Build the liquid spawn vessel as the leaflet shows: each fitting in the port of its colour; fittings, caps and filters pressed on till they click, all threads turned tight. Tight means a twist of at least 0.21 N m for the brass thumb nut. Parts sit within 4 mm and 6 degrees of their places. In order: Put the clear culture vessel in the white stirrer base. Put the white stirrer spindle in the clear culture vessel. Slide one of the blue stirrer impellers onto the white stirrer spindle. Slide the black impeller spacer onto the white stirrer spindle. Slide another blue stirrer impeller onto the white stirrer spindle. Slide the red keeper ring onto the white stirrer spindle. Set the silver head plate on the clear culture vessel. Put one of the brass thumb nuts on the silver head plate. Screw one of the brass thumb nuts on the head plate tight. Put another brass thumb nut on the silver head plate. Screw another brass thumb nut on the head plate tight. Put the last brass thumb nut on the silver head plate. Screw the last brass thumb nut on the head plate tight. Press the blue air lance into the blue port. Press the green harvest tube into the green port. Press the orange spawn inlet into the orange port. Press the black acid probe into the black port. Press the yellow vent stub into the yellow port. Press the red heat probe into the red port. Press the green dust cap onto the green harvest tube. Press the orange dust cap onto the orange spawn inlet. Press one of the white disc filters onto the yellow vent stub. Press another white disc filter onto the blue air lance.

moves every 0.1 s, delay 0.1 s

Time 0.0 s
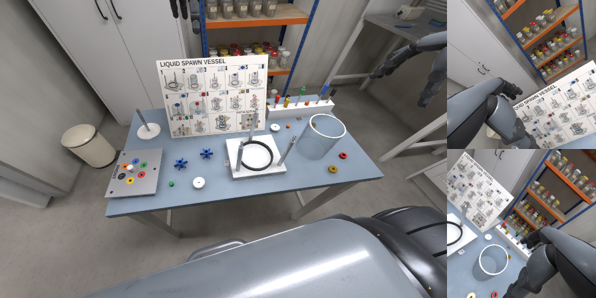C554 R604553334501600501474499597096t517487622i529606624m506607625r482607621e625571255 L482531369500600500527500404096t517513622i529394623m506393625r482393621e427513287 E485554

hold
Re502495494
Re504487486
R500499499e505481480
Re504480480
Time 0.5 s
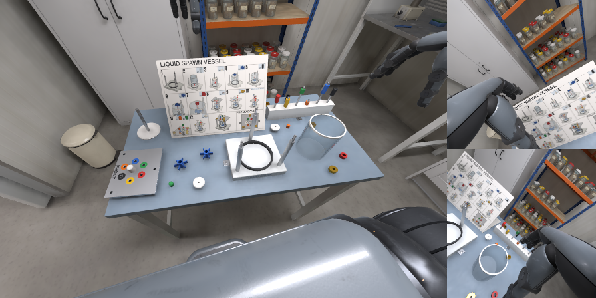C554 R604553334501600501474500597096t517487622i529606623m506607625r482607621e626566250 L482531369500600500527500404096t517513622i529394623m506393625r482393621e427513287 E485554

R500500499e503480481
Re502481483
Re501480485
R500499500e500479485
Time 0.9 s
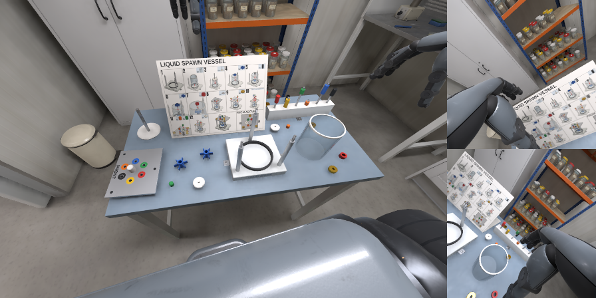C554 R604553334501600500474500596096t517487622i529606623m506607625r482607621e627557242 L482532369500600500527500404096t517513622i529394623m506393625r482393621e427513287 E485554

Re500479484 Le500500500
Re500482486
hold
hold
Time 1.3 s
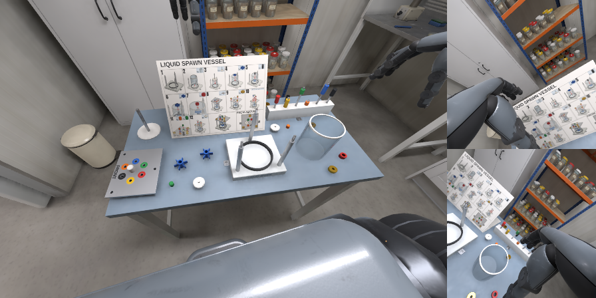C554 R604553334501600501474500596096t517487622i529606623m506607625r482607621e627550237 L482532369500600500527500404096t517513622i529394623m506393625r482393621e427513287 E485554

hold
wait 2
Ri500501500
Rt500496498i501506497m500503498r500501500
Rt500487494i502514492m500510494r499506497
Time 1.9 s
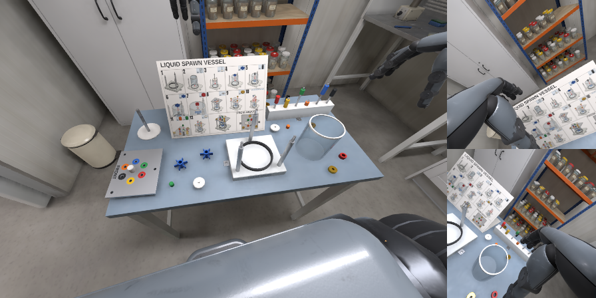C554 R604553334501600501474500596096t517487622i529606623m506608624r482607621e627551237 L482532369500600500527500404096t517513622i529394623m506393625r482393621e426513287 E485554

Rt500480488i502519488m500516489r498514491
Rt500481486i502519486m500516488r498516488
Rt500488490i502512488m500513490r498516487
Rm500509493r499511491
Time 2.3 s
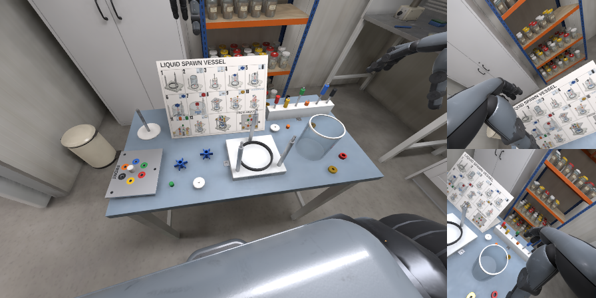C554 R604553334501600501474500596096t517465608i532628608m506628610r480626607e627551237 L482532369500600500527500404096t517513622i529394623m506393625r482393621e426513287 E485554

hold
hold
R499500501500495500500t500503502i500497503m500497503r500497503e501503506 L495501491500499500500
R497503504500489501500t500506504i500497502m500498501 L490503481
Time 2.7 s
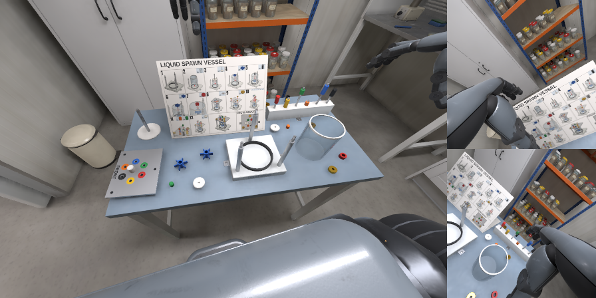C554 R604553334500600501468500595096t517465607i532628608m506629609r480628606e627551238 L480532366500600500528500404096t517513622i529394623m506393625r482393621e425513287 E485554

R492514509500482501500t500501501i500499502m500498502r500498501 L482510471500498500500
R488527513500476500500t500505503i500497502m500498501r500499501 L475518463
R486537516500472500500t500514508i500491505m500494503e500520523 L469524459499498500500e474505489
R485543517500471500500t500500499i500499501m500499501 L466529459499497500500e455513473
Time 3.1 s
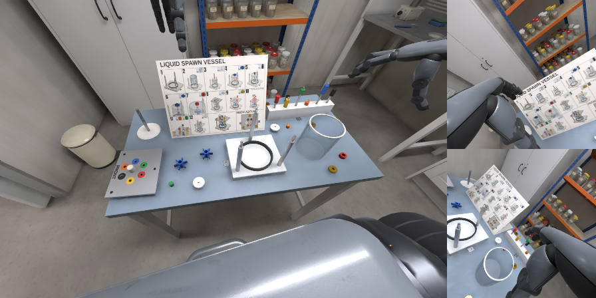C554 R600563339500600500440500580096t517471612i531624611m506626611r480627607e628555245 L471538353499600500530500405096t517513622i529394623m506393625r482393621e409515280 E485554

R485545518500472500500t500496497 L464533463
R486544516500474500500 L461534466499498499500
R488537512501478500500 L458536469499497500500
R492529508501483500500 L457537475499497500500
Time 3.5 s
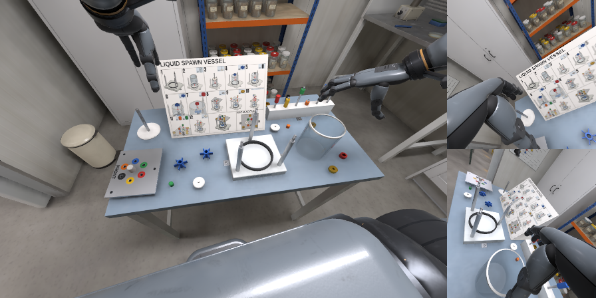C554 R594582346500600499414501551096t517468609i531626610m506627611r480627608e627556254 L454553337500600501534501406096t517513622i529394623m506393625r482393621e390522264 E485554

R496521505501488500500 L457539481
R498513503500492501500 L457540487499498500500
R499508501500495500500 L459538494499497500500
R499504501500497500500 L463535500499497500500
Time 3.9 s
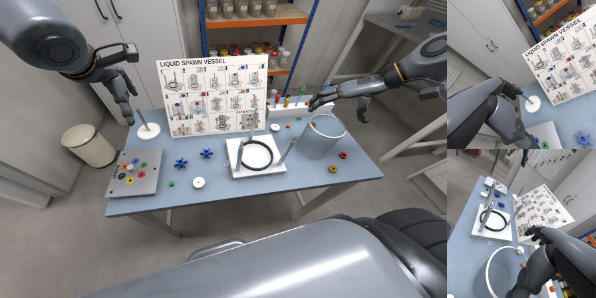C554 R592589348500600500408500538096t517468609i531626610m506627611r480627608e627555257 L436570331500600500537500407096t517513622i529394623m506393625r482393621e380529247 E485554

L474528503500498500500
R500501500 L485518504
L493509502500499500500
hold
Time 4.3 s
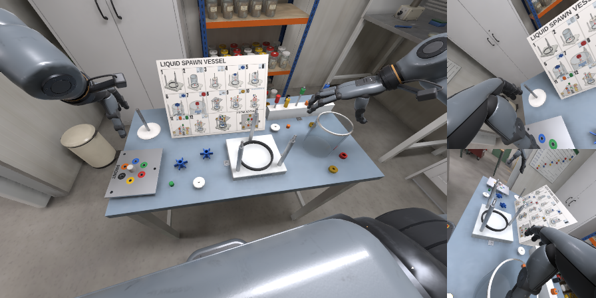C554 R592589348500600500407500537096t517468609i531626610m506627611r480627608e627555257 L428579332500600500539500408096t517513622i529394623m506393625r482393621e378531242 E485554

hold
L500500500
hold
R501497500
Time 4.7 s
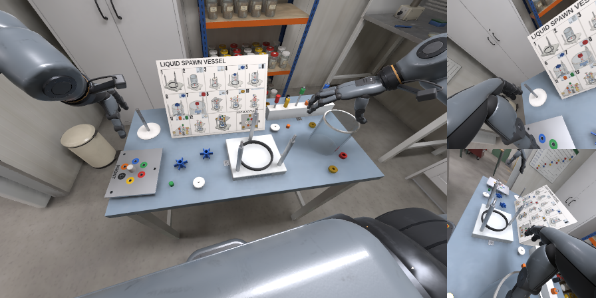C554 R592589348500600500407500538096t517468609i531626610m506627611r480627608e627555257 L428579332500600500539500408096t517513622i529394623m506393625r482393621e378531242 E485554

R503488501
R508480503
R522479509501500500500
R531487513
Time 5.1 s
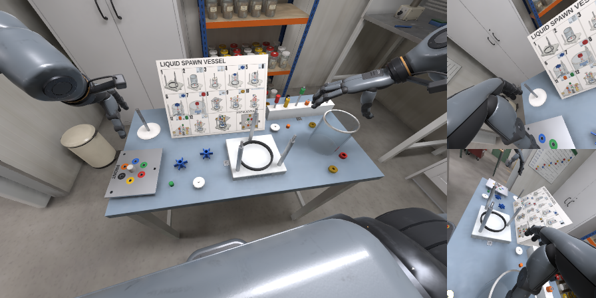C554 R597582350500600500407500537096t517468609i531626610m506627611r480627608e627553260 L428580332500600500539500408096t517513622i529394623m506393625r482393621e378531242 E485554

R529503512500499500500
R521515508
R511517504
R504513501
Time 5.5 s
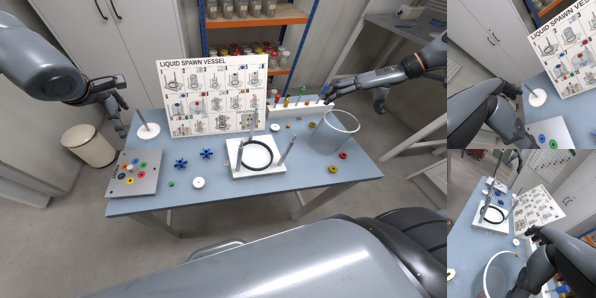C554 R606586353500600500407500537096t517468609i531626610m506627611r480627608e626551263 L428579332500600500539500408096t517513622i529394623m506393625r482393621e378531242 E485554

R501509500
R500506500
hold
hold
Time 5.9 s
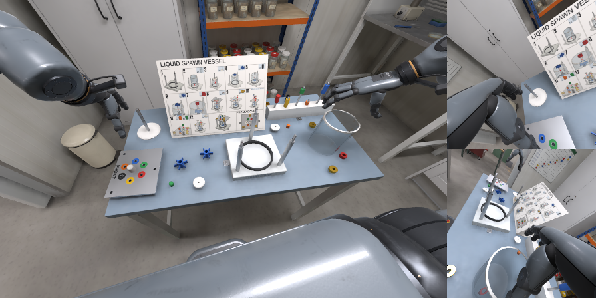C554 R607589354500600500407500537096t517468609i531626610m506627611r480627608e626552263 L428579332500600500539500408096t517513622i529394623m506393625r482393621e378531242 E485554

hold
R500506499t500502503i499496503m500497503r500496503
R501513498t500504505i499494504m500495504r501495504
R501518498t500504505i499495504m500495504r501495504
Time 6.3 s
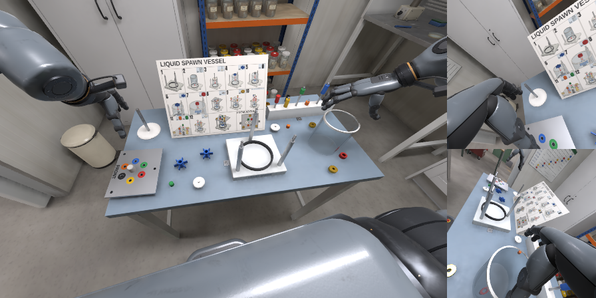C554 R607593353500600500407500537096t517471613i531621613m506623614r480623611e626553262 L428579332500600500539500408096t517513622i529394623m506393625r482393621e378531242 E485554

R501520499t500504504i499496504m500495504r501495504
R500519499t500503502i500496503m500495504r501495504
R500514500t500503501i499494504m500495504r501495504
R500508500t500502500i499493504m500495503r501494504
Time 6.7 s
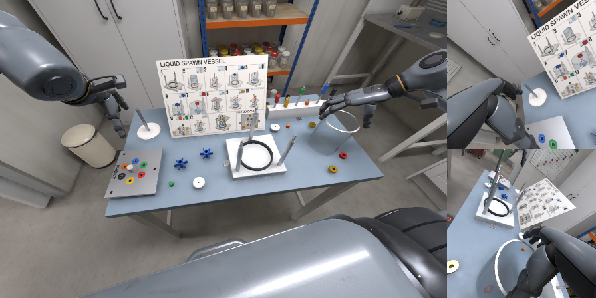C554 R607600353500600500407500537096t517474616i530617617m506618618r481617615e626556261 L428579332500600500539500408096t517513622i529394623m506393625r482393621e378531242 E485554

Rm500494503r501494504
Ri499495503m500494503r501494503
Ri499496503m500495503r501494503
Ri500501500m500501500r501494502
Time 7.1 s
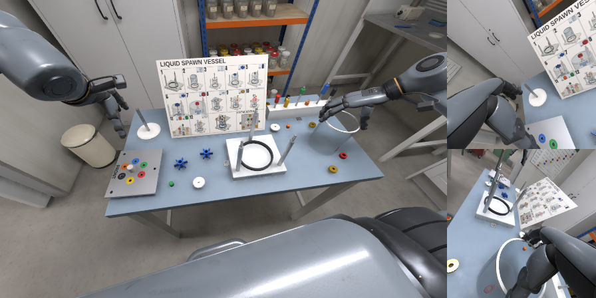C554 R607600353500600500407500537096t517477617i530611621m506612622r482610620e626556261 L428579332500600500539500408096t517513622i529394623m506393625r482393621e378531242 E485554

Rt500503501i500501499r500495501
Rt500504502r500496501
Rt500501500i500500499m500499500r500497500
Rt500504502i499492503m500496501r500499500
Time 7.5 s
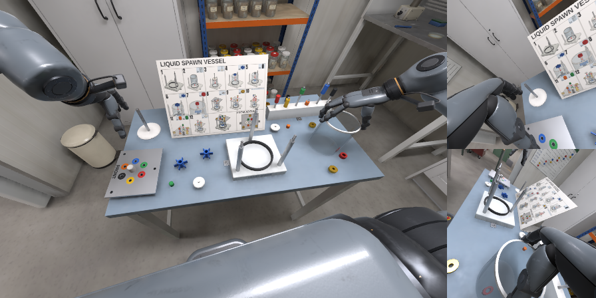C554 R607600353500600500407500537096t517478617i530610622m506613621r482604621e626556261 L428579332500600500539500408096t517513622i529394623m506393625r482393621e378531242 E485554

Rt500505502i499491503r500499500
Rt500506503
R500500500t500507502i500494502
R500492500
R498481500
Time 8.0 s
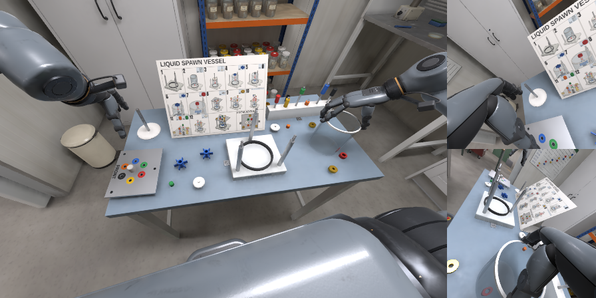C554 R607600353500600500407500537096t517479618i529608623m506610622r482604621e626556261 L428579332500600500539500408096t517513622i529394623m506393625r482393621e378531242 E485554

R491467498500498499500t500506502i500494502m500499500r500498501
R484459495500496499500t499509503i500495502m500496502
R477457494500495500500t500508502i500497501m500495502r500498500
R473458493500495500500t500508502i500496501r500499500
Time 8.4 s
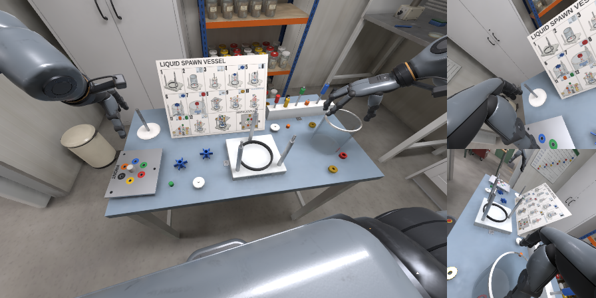C554 R602585352500600500406500533096t517488621i528599626m506608623r482602622e626551262 L428579332500600500539500408096t517513622i529394623m506393625r482393621e378531243 E485554

R476467493500496500500t500498501i500499499m500499501r500497499
R488485496m500495501r500496500
Rt500497500m500494500r500496500
Rt500502501i500499499m500495500r500495500
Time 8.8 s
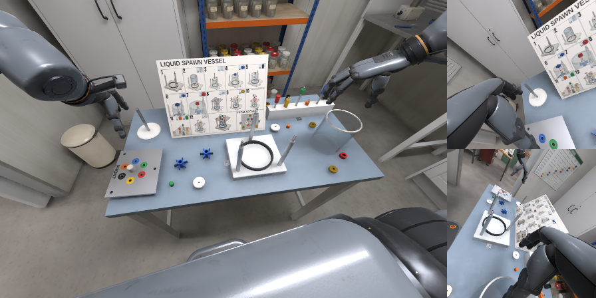C554 R595574349501600501404500529096t517487622i528596625m506603625r483599621e626549263 L428580332500600500539500408096t517513622i529394623m506393625r482393621e378531242 E485554

R500500500t500503501i500497500m500495500r500495500
Rt500503501i500496500m500495500r500495500
Rt500504501i500496500m500495500r500495500
Rt500505501i500496500m500495500r500495500
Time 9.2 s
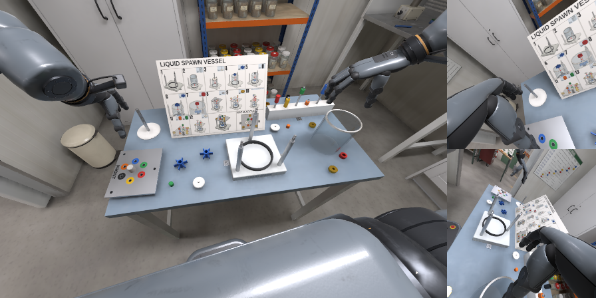C554 R594574349500600500404500529088t517490623i528593625m506596624r483593621e626549263 L428579332500600500539500408096t517513622i529394623m506393625r482393621e378531242 E485554

Rt500506500i500496500m500495500r500495500
Rt500505500i500496500m500495500r500495500
Rt500504500i500496500m500495500r500495500
R500500500t500505500i500496500m500495500r500495500
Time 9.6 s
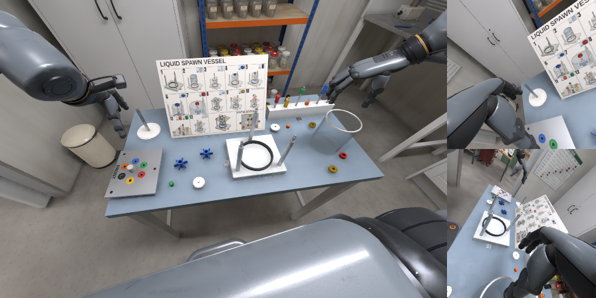C554 R594574349500600500404500529075t517498624i527588625m506590624r484586621e626549262 L428579332500600500539500408096t517513622i529394623m506393625r482393621e378531242 E485554

Rt500505500i500496500m500495500r500495500
Rt500504500i500496500m500495500r500495500
Rt500504500i500496500m500495500r500495500
Rt500504500i500495500m500495500r500495500
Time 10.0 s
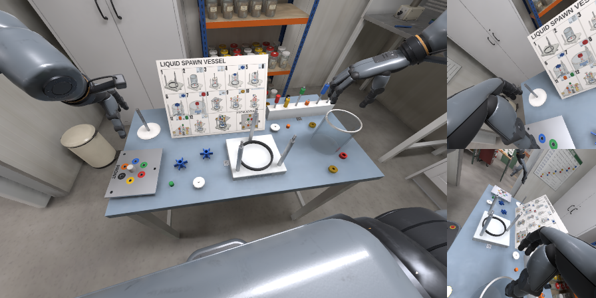C554 R595574349500600500404500529064t517503624i527583625m506584625r484580621e626549263 L428579332500600500539500408096t517513622i529394623m506393625r482393621e378531242 E485554

Rt500505500i500495500m500495500r500495500
Rt500505500i500495500m500495500r500495500
Rt500505500i500495500m500495500r500495500
Rt500505500i499495500m500495500r500495500
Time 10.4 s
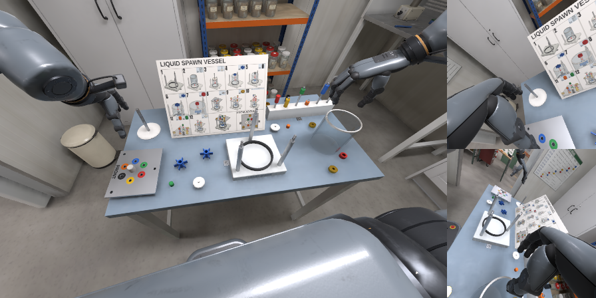C554 R595574349500600500404500529051t517509624i526576625m506577625r485573621e626549263 L428579332500600500539500408096t517513622i529394623m506393625r482393621e378531242 E485554

Rt500505500i499494500m500495500r500495500
Rt500505500i499494500m500495500r500495500
Rt499505500i499494500m500495500r500495500
Rt499505500i499494500m500495500r500495500
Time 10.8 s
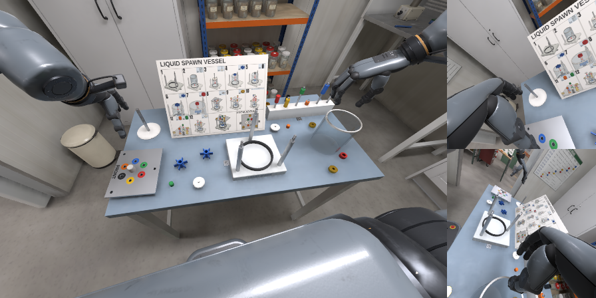C554 R595574349500600500404500529039t517514624i526570625m506571625r486567621e626549263 L428579332500600500539500408096t517513622i529394623m506393625r482393621e378531242 E485554

Rt500506500i499494500m500495500r500495500
Rt500506500i499494500m500495500r500495500
Rt500506500i499494500m500495500r500495500
Rt500506500i499494500m500495500r500495500
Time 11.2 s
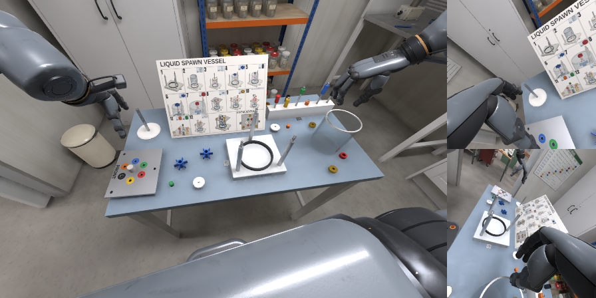C554 R595574349500600500404500529026t517521624i525562625m506565625r486561621e626549263 L428579332500600500539500408096t517513622i529394623m506393625r482393621e378531242 E485554

Rt500506500i499493500m500495500r500495500
Rt500506500i499493500m500495500r500495500
Rt500506500i499493499m500495500r500495500
Rt500506500m500495500r500496500
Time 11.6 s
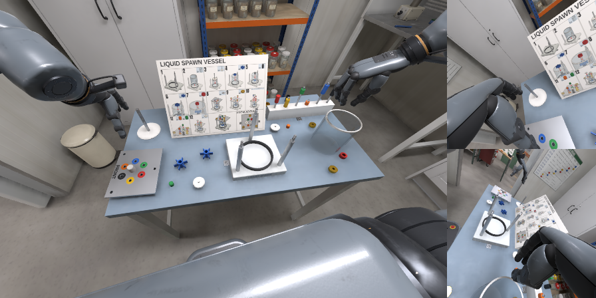C554 R595574349500600500404500529012t517528624i524554625m506559625r487555621e626549263 L428579332500600500539500408096t517513622i529394623m506393625r482393621e378531242 E485554

Rt500506500m500495500
R500499500t500502500i501506500m500504500r499508500
R502491500t500495500i501516501m500511500r499512500
R506483502500501500500t500488500i502519501m500515500r499516500
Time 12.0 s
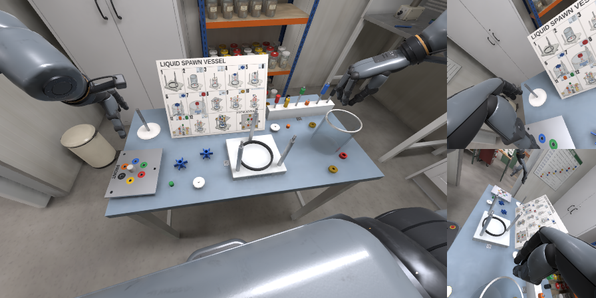C554 R595574349500600500404500529005t517533624i524554624m506557625r487557621e626549263 L428579332500600500539500408096t517513622i529394623m506393625r482393621e378531242 E485554

R520487506499504500500t500484500i502519500m500516500r499516500
R535498510499506500500t500483500i502518500m500518500r498517500
R535517510500505500500t500482500i502518500m500518500r498519500
R525534507501504500500t500482500i502518500m500518500r498519500
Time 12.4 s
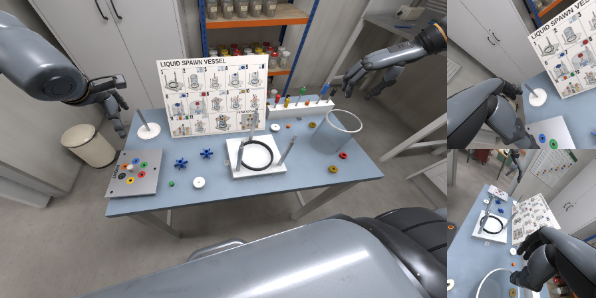C554 R605570352500600500406500535047t517515624i526579625m506579625r485578621e626547265 L428580332500600500539500408096t517513622i529394623m506393625r482393621e378531242 E485554

R513538504t500482500i502517500m500518500r498518500
R504532501t500482498i501513499m500518499r499514499
R499522500t500483496i502516496m500517498r498517498
R499515499t500483493i502517493m500517495r498517495
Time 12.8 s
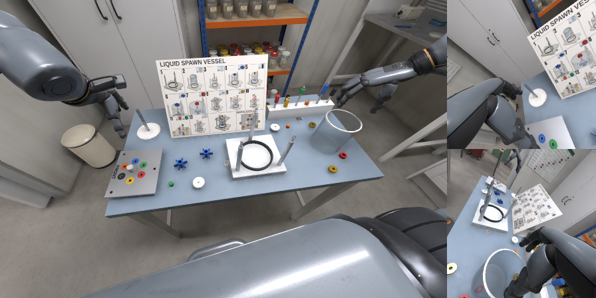C554 R610585354500600500407500537092t517492623i528600625m506602625r483600621e626551263 L428579332500600500539500408096t517513622i529394623m506393625r482393621e378531242 E485554

R500509500t500482492i502518490m500516492r498519491
R500507500t500483489i502516488m500514490r498517489
R500503500i501512491m500512491r499511492
Rr499506495
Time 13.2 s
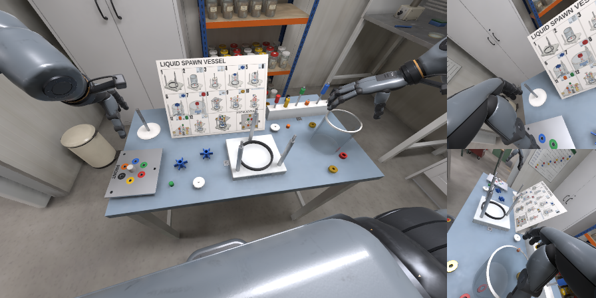C554 R610589354500600500407500537096t517473615i531621613m506621615r480623611e626552263 L428579332500600500539500408096t517513622i529394623m506393625r482393621e378531242 E485554

hold
Rt500498498
R500501500t500501501i500498502m500497502r500498502
R499506499t500506506i499495504m500495504r501495504
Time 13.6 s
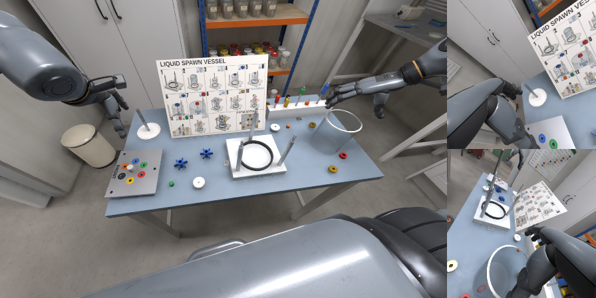C554 R610589354500600500407500537096t516467610i531626610m506627611r480627608e626552263 L428579332500600500539500408096t517513622i529394623m506393625r482393621e378531242 E485554

R498511498i499495504m500495504
R499517498499500500500t500505504i499494504m500495504r501495504
R499520499t500503501i499495504m500495504r501495504
R499519500i499495504m500495504r501495504
